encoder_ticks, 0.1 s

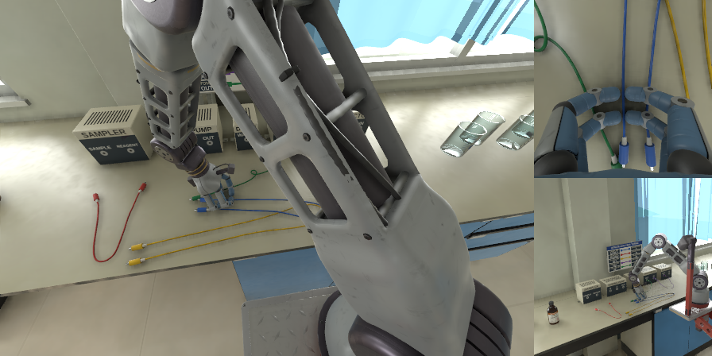R joints -39 41 110 -20 47 -120, 696 246 4, -4 -35 -94, -100 9 1, 5, tips 19 -11 131, 18 11 130, -18 10 130, -18 -10 130. Torso joints 370. Base. Head -9 49. Camera 303 178 538, 65 -10 -75, -15 -99 0
1602,2509,3295,1822,2577,686,5,19,-11,131,18,11,130,-18,10,130,-18,-10,130,370,0,0,2048,1949,2602

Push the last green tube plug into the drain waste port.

1602,2512,3296,1822,2576,687,0,19,-8,131,18,6,131,-18,7,131,-18,-6,131,370,0,0,2048,1949,2602
